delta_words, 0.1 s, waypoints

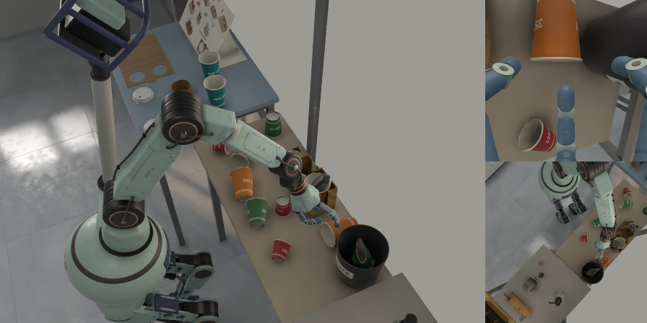R 156 1318 822, 41 88 -23, -2 -24 -97, 70, tips 0 -62 147, 54 31 147, 5 -3 135. Base. Camera 1437, -5 77 63, 100 6 0

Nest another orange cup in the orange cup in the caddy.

R up 1 ccw 1 open 1t500500500i500500500m500501500 B500500500
